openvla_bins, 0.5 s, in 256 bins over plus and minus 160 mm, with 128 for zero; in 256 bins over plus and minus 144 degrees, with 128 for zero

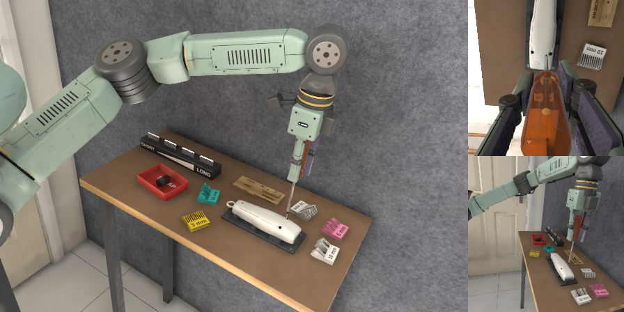R 126 26 763, -11 82 55, 47 -45 76, 25. Camera 1406, 9 -83 -55

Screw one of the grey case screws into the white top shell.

131 128 134 128 128 128 33
